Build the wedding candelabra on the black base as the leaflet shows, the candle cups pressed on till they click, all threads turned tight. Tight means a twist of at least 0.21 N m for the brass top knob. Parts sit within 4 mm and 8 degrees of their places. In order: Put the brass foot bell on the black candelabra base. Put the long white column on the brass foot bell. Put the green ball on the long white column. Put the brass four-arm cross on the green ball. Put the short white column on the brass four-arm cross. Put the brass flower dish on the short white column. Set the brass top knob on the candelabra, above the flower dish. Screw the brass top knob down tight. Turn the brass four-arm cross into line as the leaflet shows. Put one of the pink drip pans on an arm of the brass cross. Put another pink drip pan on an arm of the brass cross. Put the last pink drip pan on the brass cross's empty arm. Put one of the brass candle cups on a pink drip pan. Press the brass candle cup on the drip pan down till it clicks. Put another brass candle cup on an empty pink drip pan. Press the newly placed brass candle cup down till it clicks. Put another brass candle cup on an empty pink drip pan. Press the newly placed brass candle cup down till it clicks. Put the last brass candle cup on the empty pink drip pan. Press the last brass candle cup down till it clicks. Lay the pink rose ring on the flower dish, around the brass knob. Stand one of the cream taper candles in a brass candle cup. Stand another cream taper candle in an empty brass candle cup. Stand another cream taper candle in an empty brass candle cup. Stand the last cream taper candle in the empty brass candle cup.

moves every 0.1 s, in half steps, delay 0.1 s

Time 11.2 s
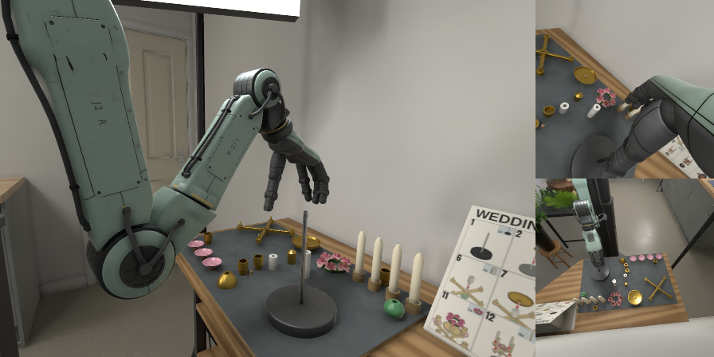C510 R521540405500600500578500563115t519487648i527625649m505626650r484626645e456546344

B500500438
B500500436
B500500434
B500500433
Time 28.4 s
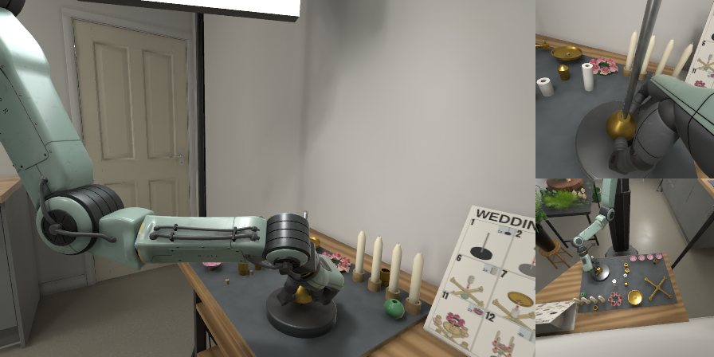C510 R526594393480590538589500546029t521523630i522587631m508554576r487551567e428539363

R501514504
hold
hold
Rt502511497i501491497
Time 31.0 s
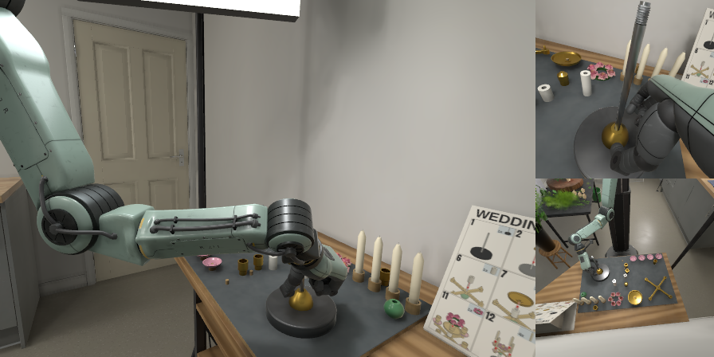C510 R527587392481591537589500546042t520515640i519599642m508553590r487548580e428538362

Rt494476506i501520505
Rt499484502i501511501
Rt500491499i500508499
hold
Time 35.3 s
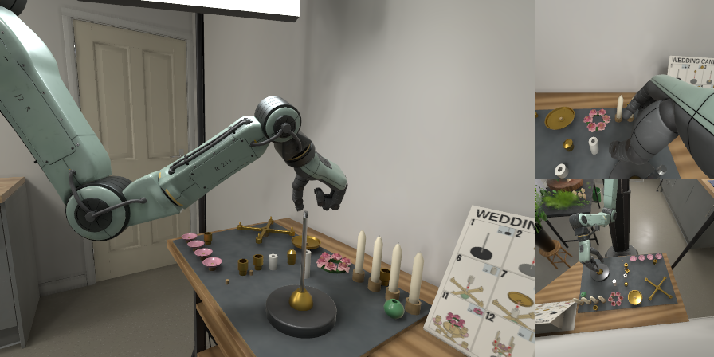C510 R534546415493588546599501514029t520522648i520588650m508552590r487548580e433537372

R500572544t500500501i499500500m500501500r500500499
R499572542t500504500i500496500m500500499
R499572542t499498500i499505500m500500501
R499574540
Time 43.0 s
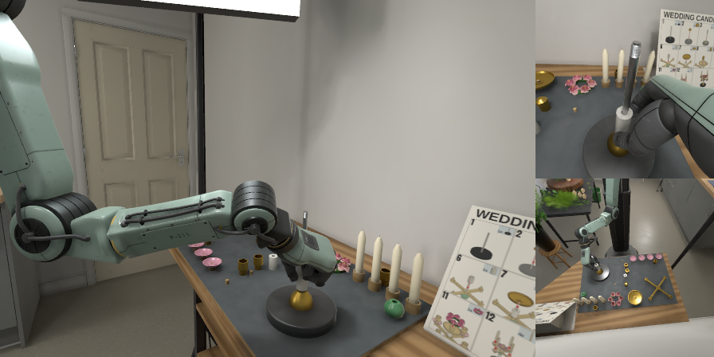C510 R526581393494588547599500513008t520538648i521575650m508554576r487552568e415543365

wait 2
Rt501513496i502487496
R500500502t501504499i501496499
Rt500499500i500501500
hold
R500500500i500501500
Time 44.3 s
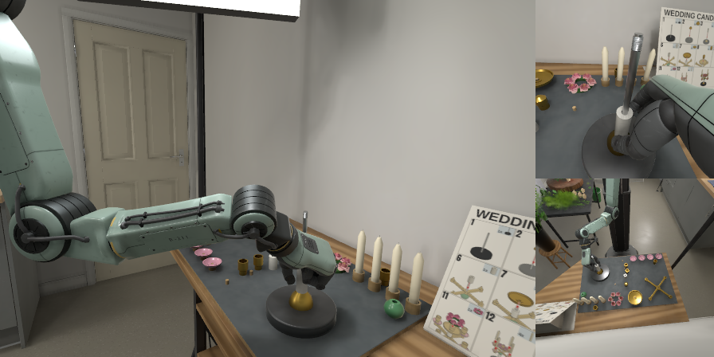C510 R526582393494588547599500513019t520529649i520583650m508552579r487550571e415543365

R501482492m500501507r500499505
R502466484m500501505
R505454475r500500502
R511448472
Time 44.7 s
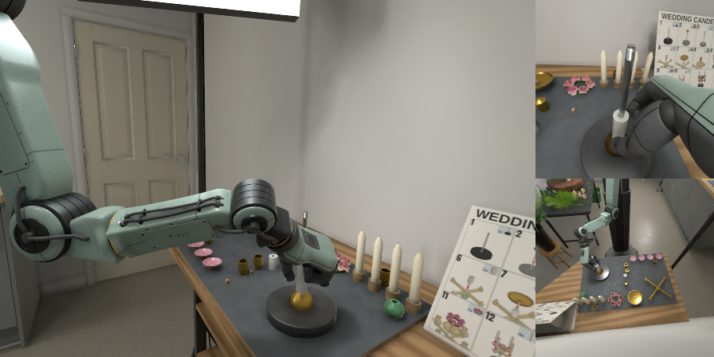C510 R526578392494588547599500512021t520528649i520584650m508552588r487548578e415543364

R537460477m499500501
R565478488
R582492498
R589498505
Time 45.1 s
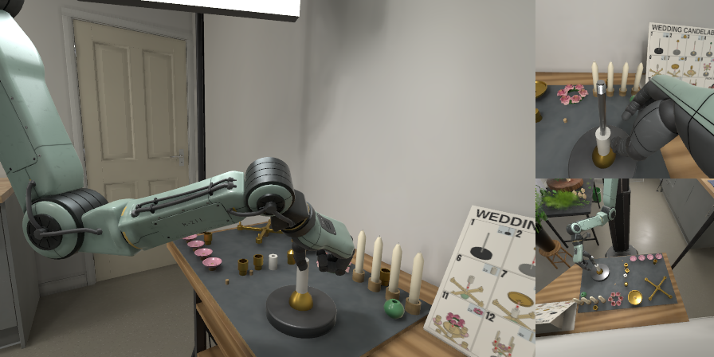C510 R534569387494588547599500513021t520528649i520584650m508552589r487548579e425540362

R588498511
R581498516
R563498516
R544500511
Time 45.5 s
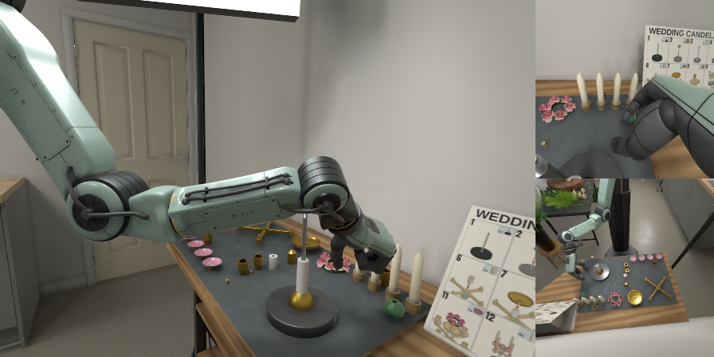C510 R553569389493588547599501513021t520528649i520584650m508552589r487548579e442531362

R523500505
hold
hold
hold
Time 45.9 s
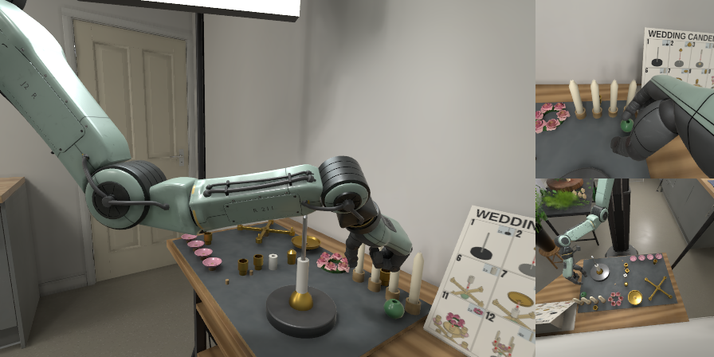C510 R559569390494588547599500513021t520528649i520584650m508552589r487548579e448528362

hold
Rt500496501i500506501m500500505
Rt499483502i500517502m499505525
Rt499469501i503530501m498531550
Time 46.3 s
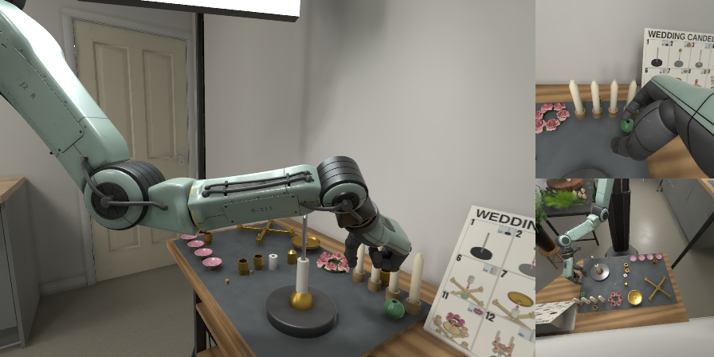C510 R559569390494588547599500513022t520528649i520585650m508552590r487548579e447528362

Rt500465498i507530499m499561552
Rt501475496i507521497m500564532
Rt501488497i507512497m502540508
Rm502519500
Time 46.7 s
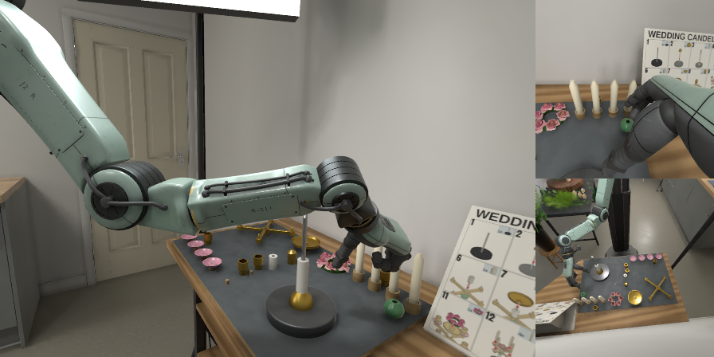C510 R559569390494588547599500513103t519491649i526621650m506607650r487548579e447528362

hold
hold
Ri501504499
R502502500500502500500t500509501i501499499m500495500
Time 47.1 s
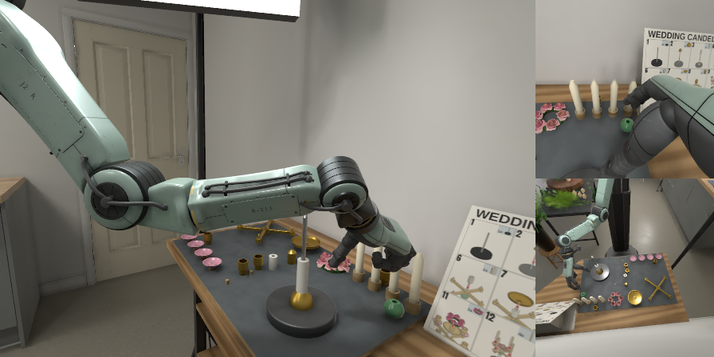C510 R559569390494588547599500513115t520487647i530621650m508625650r487548579e447528362

R506506499502508500500t500512501i501495499m500492500
R510512499504514499500t499514501i500491500m500489500
R514514496504520499500t499511500i500493498m500489500
R516514496504522499500t500511500i500493499m500489500
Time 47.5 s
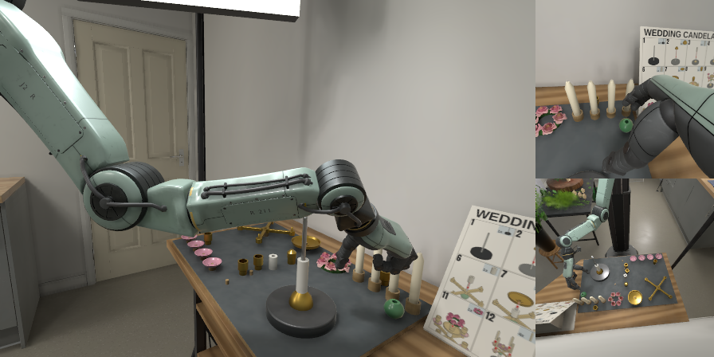C510 R560570390497587548600500507098t520499648i531615651m508617650r487548579e447528363

R516514496504522498500t500511500i500492500m500489500
R514514496504522498500i500490500m500489500
R514514496504522499500t500505500i500489500m500489500
R516514498504522499500t500504500i500495500m500495500
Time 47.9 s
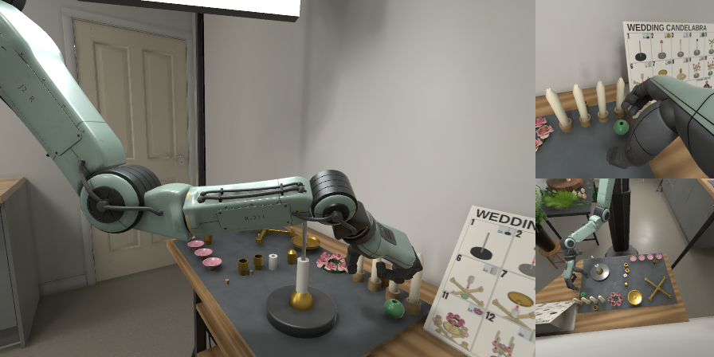C510 R564573389506586551600499490073t519512649i530605650m508603650r487548579e444530364

R516514498504522498500i500495500m500496500
R514516496504522498500i500498500m500499500
R514516496504522499500t500507500i500495500m500496500r500501498
R514514498504522499500t500501500i500498500m500499500r500500501
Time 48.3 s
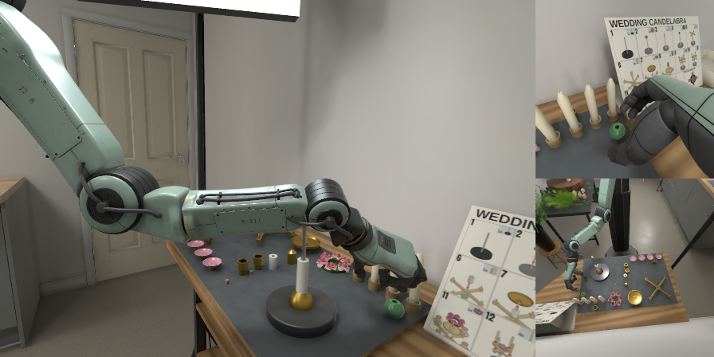C510 R568576388515584552596499474062t519516649i530597650m508597650r487548579e443531365

R516514498502522498500t500506500i500496500m500497500r500500499
R516516498502522500500t500497500i500501500m500501500r500500501
R516518498504522499500t500498500i500501500
R516522500504520498500
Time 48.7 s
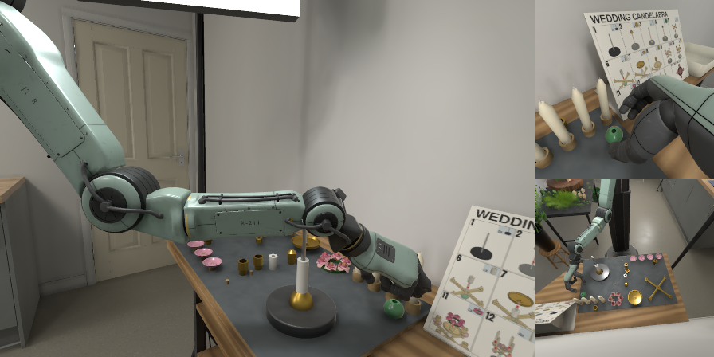C510 R572580388524583551591500458055t519520649i530594650m508594650r487548579e443531367

R515532504504516498500
R513532506502512500500
R509526507
R505516505
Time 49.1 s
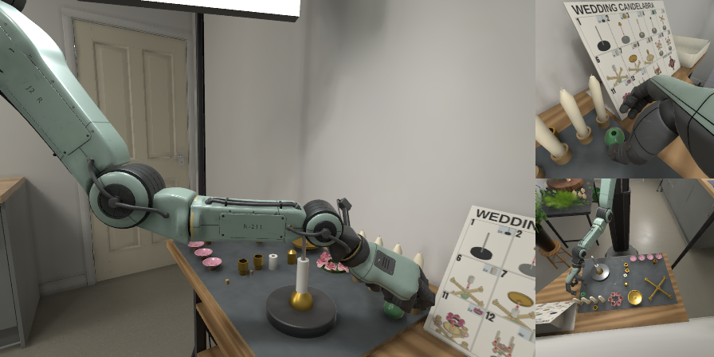C510 R576586388531581550585500447059t519517649i530596650m508596650r487549579e445530369

hold
R498500500
hold
hold
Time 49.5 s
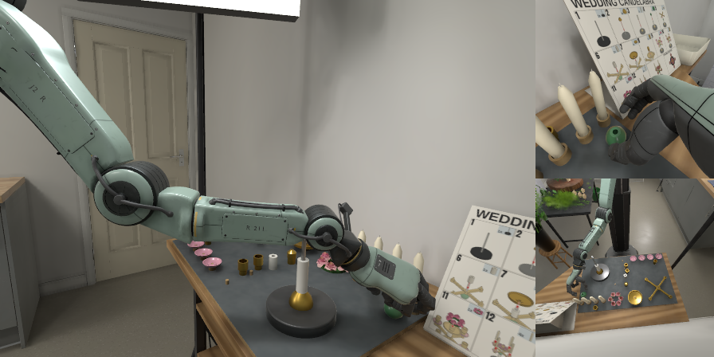C510 R576588389531581550584500446059t519517649i530596650m508596650r487549579e446529370

R505518507
R508536513
R508540515
R508534513t500502500i500498500m500499500
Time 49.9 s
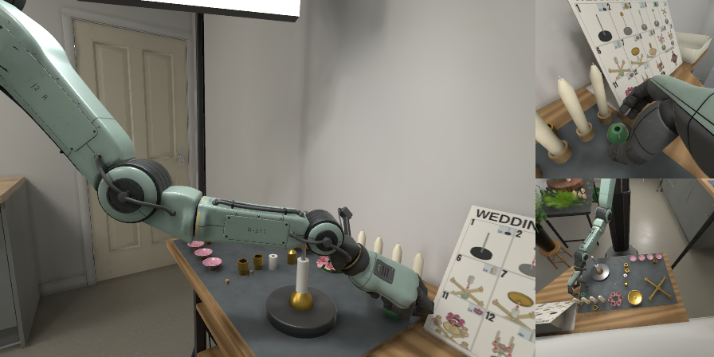C510 R577592391531581550585500447059t519517649i530596650m508596650r487549579e448527370

R505522507t500505500i500495500m500495500
R502510502
Rt500504500i500495500m500495500
Rt500504500i500495500m500495500
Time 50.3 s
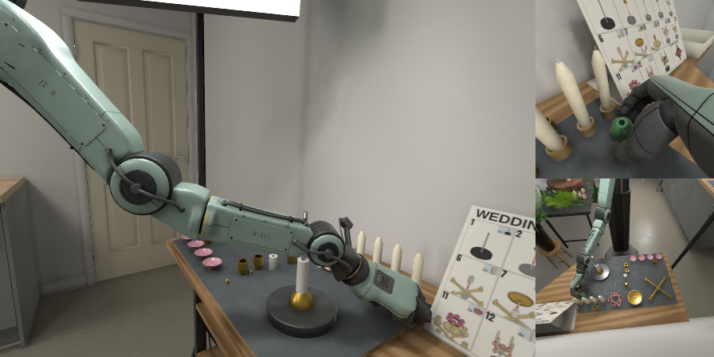C510 R578598392531581550584500446052t519521649i530592650m508592650r487549579e452524371

R500500502i500495500m500495500
Rt500504500i500496500m500495500
Rt500504500i500496500m500495500
Rt500504500i500496500m500496500
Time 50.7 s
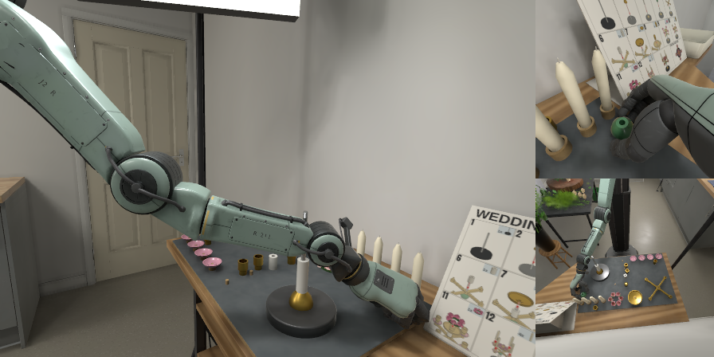C510 R578598393531581550584500446042t520525649i530586650m508586650r487549579e452524372

Rt500504500i500496500m501500500
Rt500499500i500496500
Ri500499500m500501500
Rt500506499i500498499m500496499
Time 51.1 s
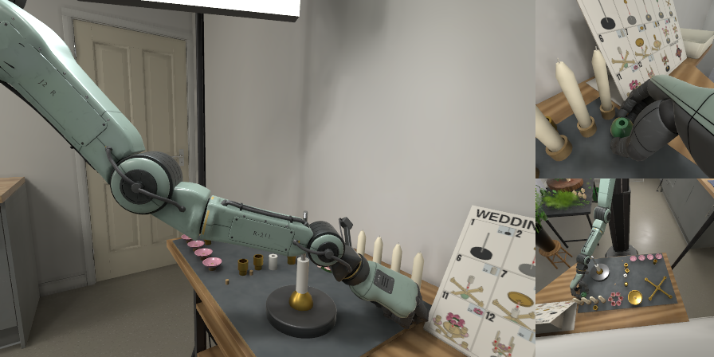C510 R578597392531581550584500446037t520527649i531582650m508585650r487549579e452524372

Rt501512498i500497499m500494499r500500496
Rt500508499m500496499
Rt500508499i499496499m500496499
Rt500509498i499495499m499495498r500500497
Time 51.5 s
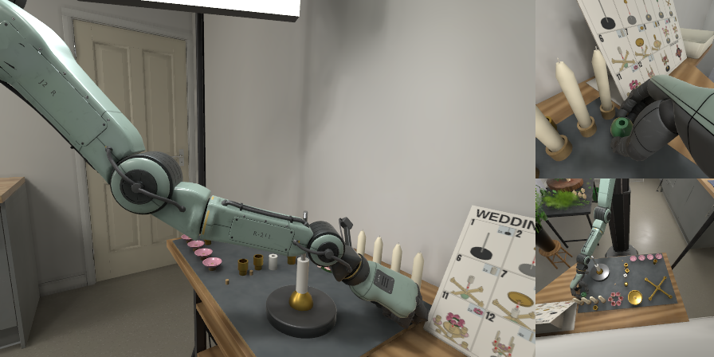C510 R578597393531581550584500446035t520528649i531582650m508583650r487549576e452524372

R500496500t501510498r500500497
R500478500t501511498i499494499m500494499r500500497
R498458498m500494499r500501497
R483446492t501512498r500501497
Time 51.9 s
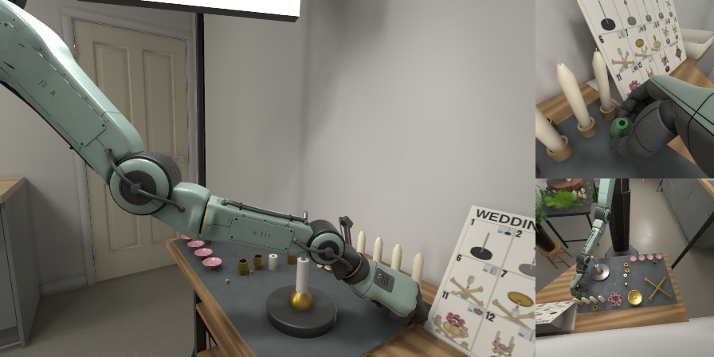C510 R578596392531581549584500446034t519529649i530581650m508583649r487549573e451525372

R468444486i500494499m500494498r500501497
R459442481t501515497i500493499m500493498r500501497
R453442478i499492498
R451442476t501517496i499491498m500491497r500501498
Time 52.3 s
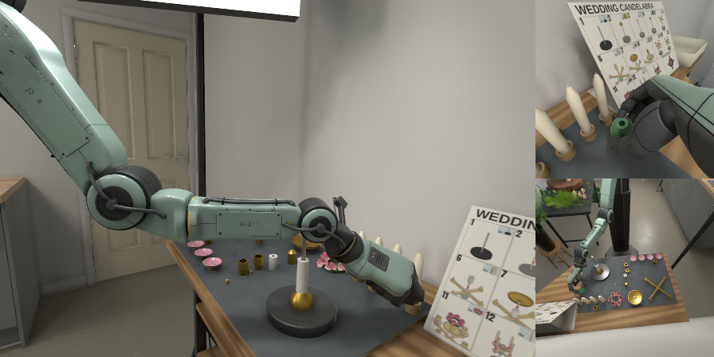C510 R572583390532581549584500446034t519529649i531581650m508582650r487550569e441532370

R444436473r500501499
R438428472t502517496i499492498
R432424474
R431424479
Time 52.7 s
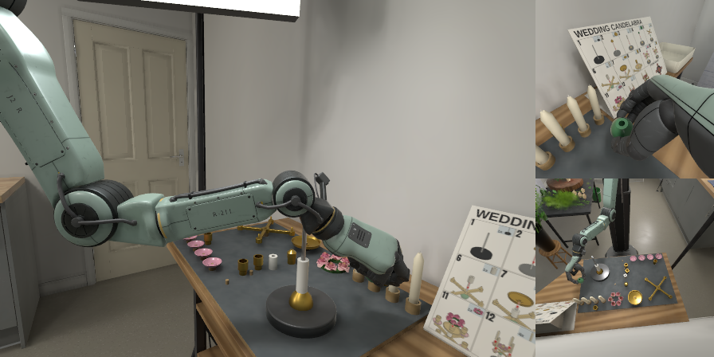C510 R560569384532581549584500446033t519529649i531580650m508582650r487551567e429538368

R428426487
R427428497
R424432508
R422434518
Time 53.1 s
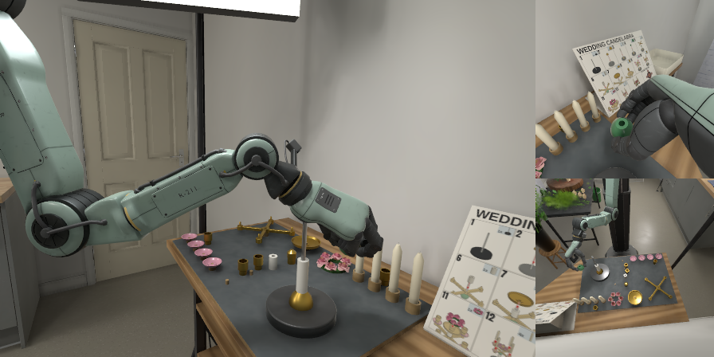C510 R544553381532581549584499446033t519529649i531580650m508582650r487551567e419542367

R420436522
R424438524
R440452520
R459466513
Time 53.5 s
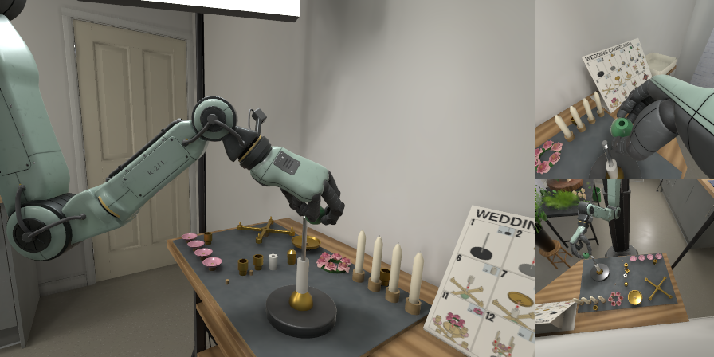C510 R527538385532581549584499446033t519529649i531580650m508582650r487551567e410544368

R479482507
hold
hold
Rt503517496
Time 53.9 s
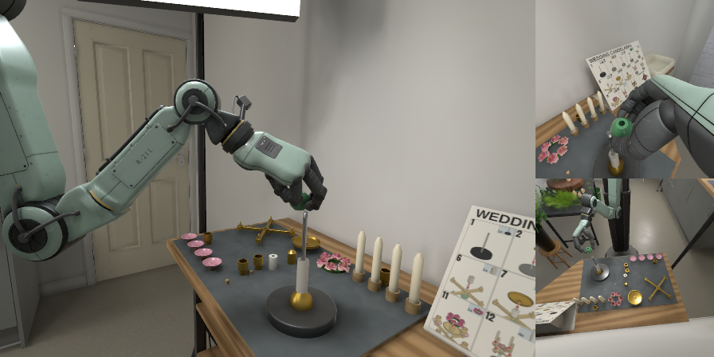C510 R521534387532581549584500446033t519529649i531580650m508582650r487551567e409545368

R502500504
R510500515500500502500
R520500528498500502500
R522506531499500504500
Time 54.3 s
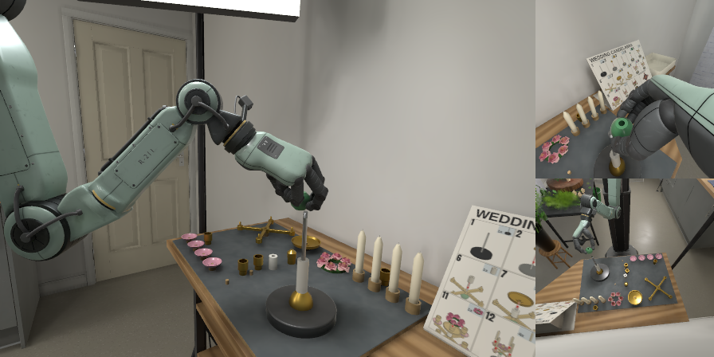C510 R522534388531581550584501446033t520529649i531580650m508582650r487551567e410544369

R517514526499500504500
R510520513
R502528502
R498548500
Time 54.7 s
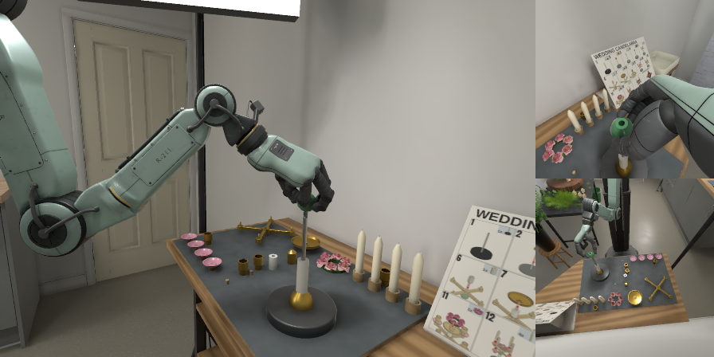C510 R526537393529583548584502446033t520529649i531580650m508582650r487551567e413544370

R498566500
R500576500
R500578502
R500570502
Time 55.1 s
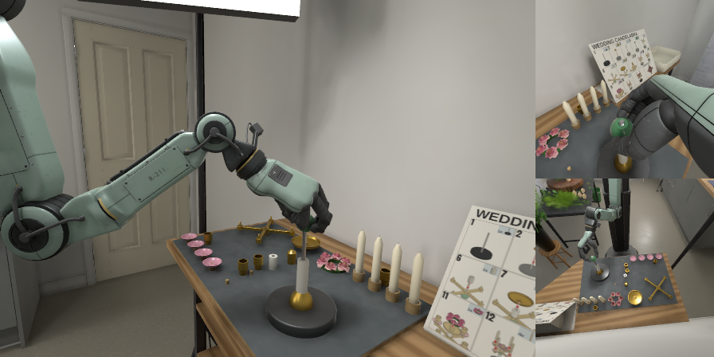C510 R525550393529583549584502446033t520528649i531580650m508581649r487551567e406545369

R500556500
R500542500
R500530500
R500516500
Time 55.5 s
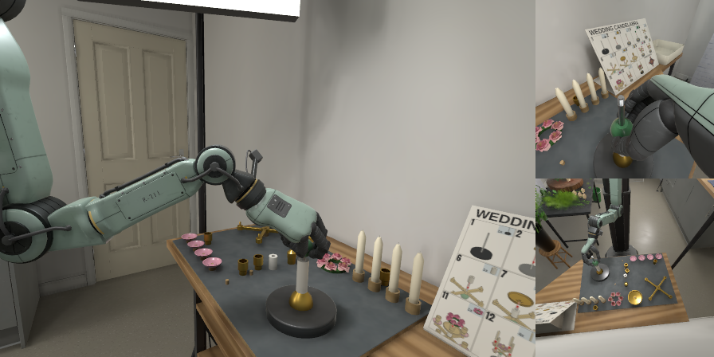C510 R525563393529582549584502446033t520529649i531580650m508581650r487551567e401546369

hold
hold
R500500502t501509498i499496499m500496499
R500498502t499500500i500499500m500499500
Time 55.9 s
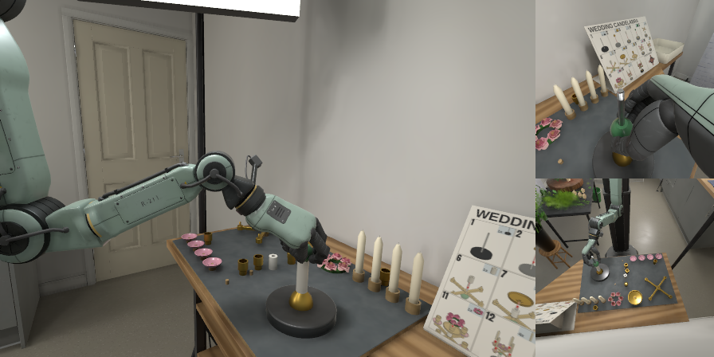C510 R525565393529582549584502446033t520529649i531580650m508581650r487551567e400546368

Rt500499500i500501500m500501500
hold
Rt501500500i500501500m500501500
Rt501499500i500501500m500501500
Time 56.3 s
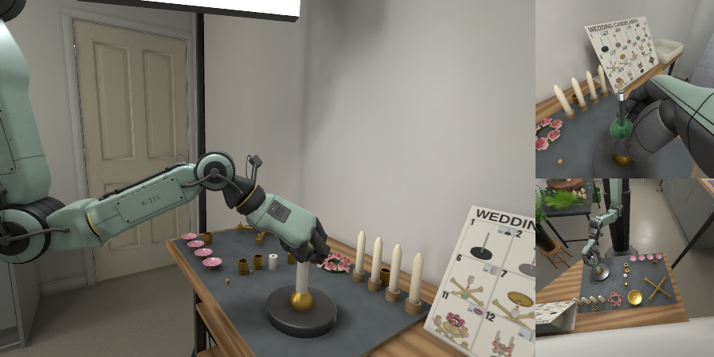C510 R525565393529582549584502446037t519527649i531581650m508583650r487551567e400546368

Rt501495500i500506500m500505500r500500501
Rt500491500i500510500m500510500r500498506
Rt500493500i500509500
Rt500497500m500505500r500499506
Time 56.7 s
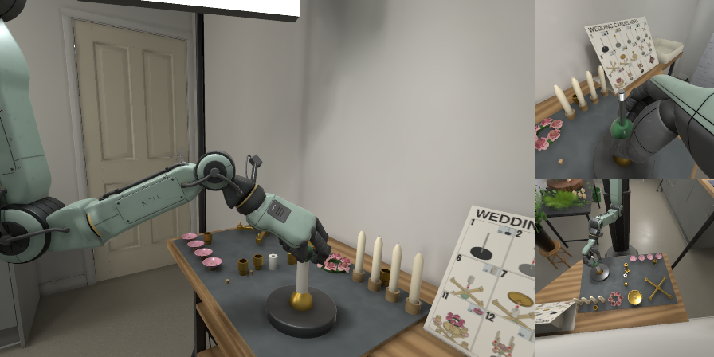C510 R525564393529582549584502446047t520522649i531587650m508588650r487551569e400546369

Rm500501500r500499506
R500496498t500501500r500499506
R499478496
R497456494t500499500i500502500m500501500
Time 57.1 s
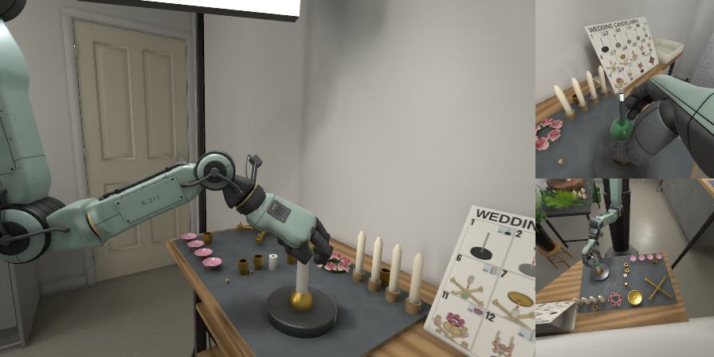C510 R525564393529582549584502446055t520519649i531592650m508593650r487549578e400546368

R495440495t500497500i500503500m500503500r500500501
R491428493498498500500
R487414496496494501500
R482406502494490501500
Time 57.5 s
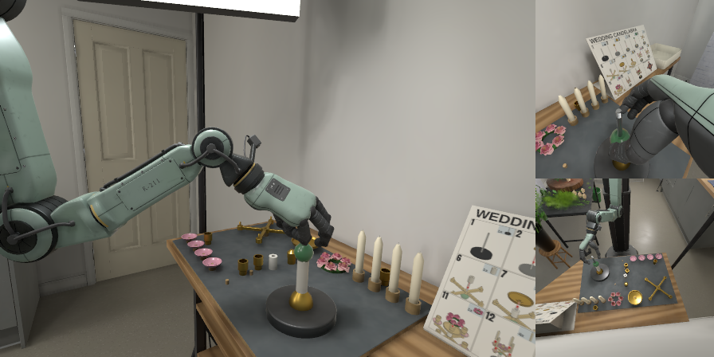C510 R524552392529583548584501446059t520517649i531595650m508596650r487548580e404546369

R480408519492484501500
R481424539488480500500
R486470564486476500500
R491516588486476502500
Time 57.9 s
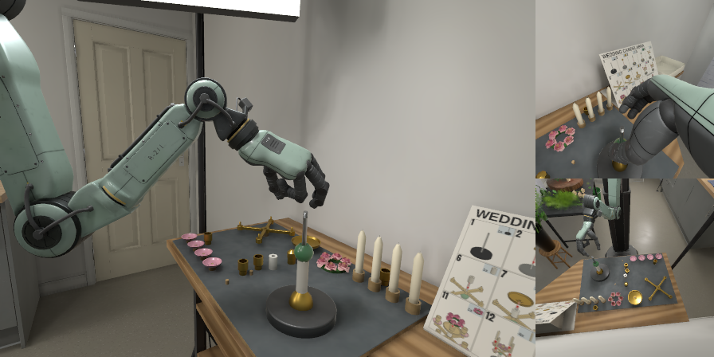C510 R520533396525585546590498456060t520517649i531595650m508596650r487548580e413544371

R492538596488476502500
R492540596488476500500
R492542594488476500500
R492542592488476500500
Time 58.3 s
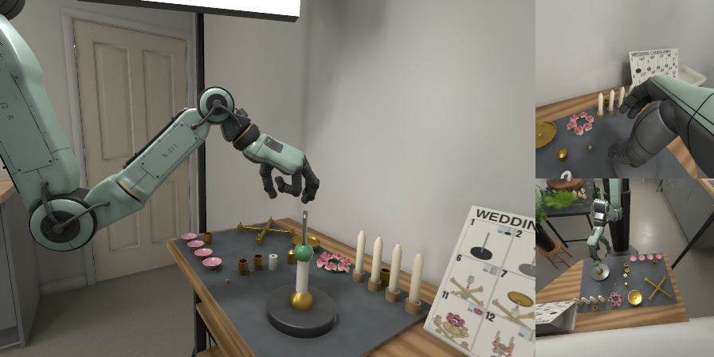C510 R518539415516590540596494473060t520517649i531595650m508596650r487548580e413543375

R492542592488476500500
R490540594488478500500
R492540594490478499500
R492542594490476499500
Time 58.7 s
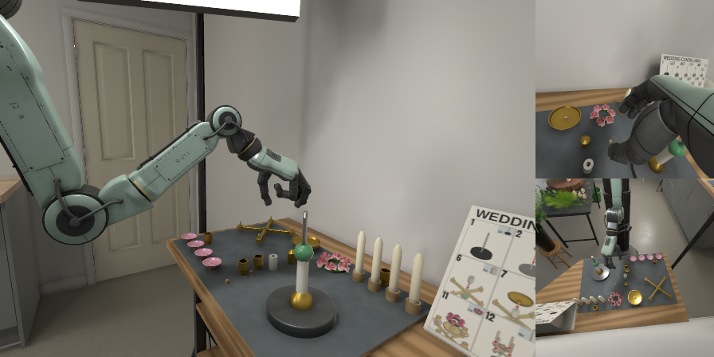C510 R515548436510594533599493491060t520517649i531595650m508596650r487548580e414542381

R492542594488476500500
R490542594488478500500
R490540594488478498500
R492540594488476498500
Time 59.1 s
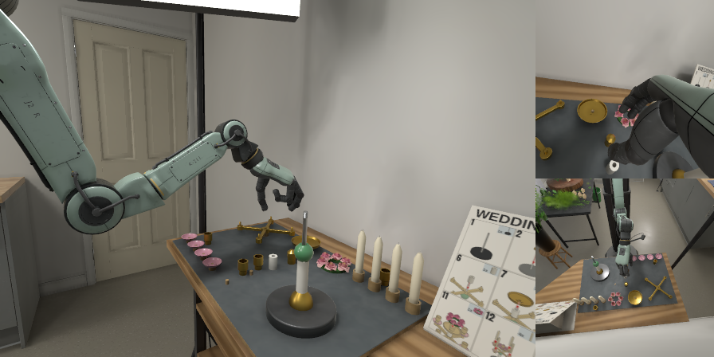C510 R513558456505597525599493509060t520517649i531595650m508596650r487548580e417540388

R492542594490476499500
R492542594490478499500
R492540592488478500500
R492540594488476500500
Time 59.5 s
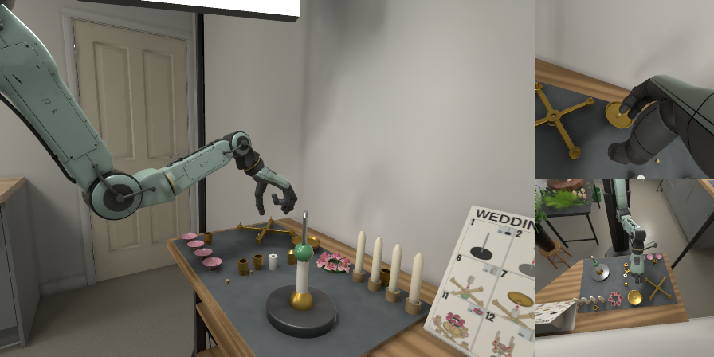C510 R511567477502599515596494528060t520517649i531595650m508596650r487548580e422536399

R492542594490478499500
R490542592490478499500
R491542584490480499500
R493540573492482499500
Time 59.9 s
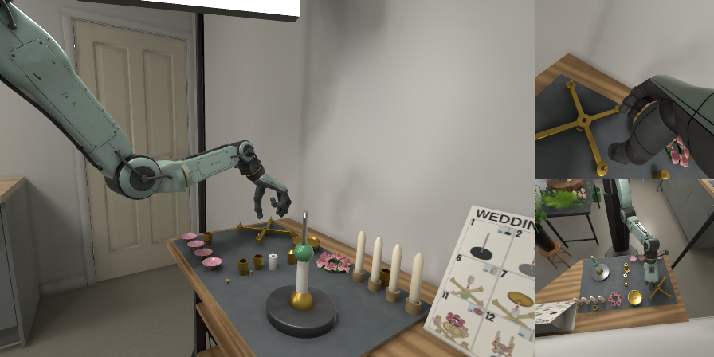C510 R509576497500600505590498544060t520517649i531595650m508596650r487548580e427528412

R493540555494488499500
R494542533498494498500
R496532515
R500514502
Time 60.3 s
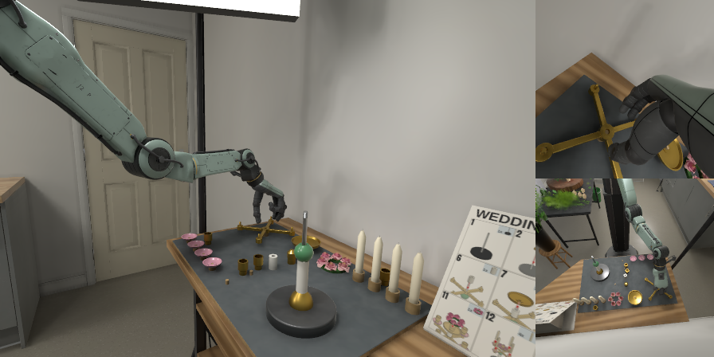C510 R507586510500600499585500553060t520517649i531595650m508596650r487548580e431519422

R502502498502500500500
hold
R500500500
R498510502
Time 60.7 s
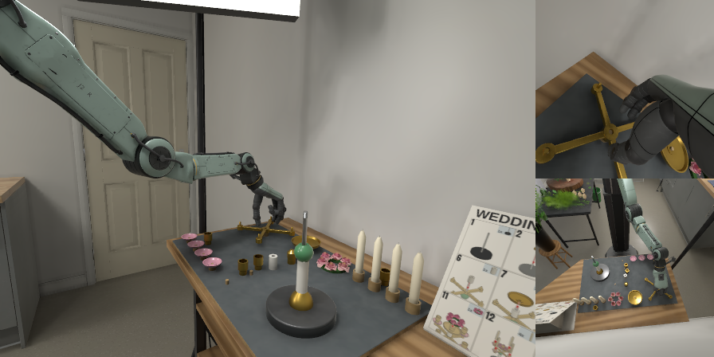C510 R507587510500600500585500553060t520517649i531595650m508596650r487548580e431519422

R497526504
R495534507
R495534509t500501500i500499500m500499500
R497526506t500505500i500496500m500496500
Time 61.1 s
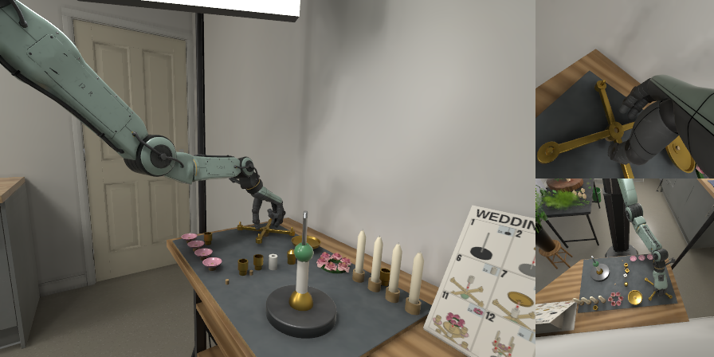C510 R506592511500600500585500553060t520517649i531595650m508596650r487548580e432518424

R498516502t500506500i500495500m500495500
Ri500495500m500495500
Rt500504500i500495500m500495500
Rt500504500i500495500m500495500
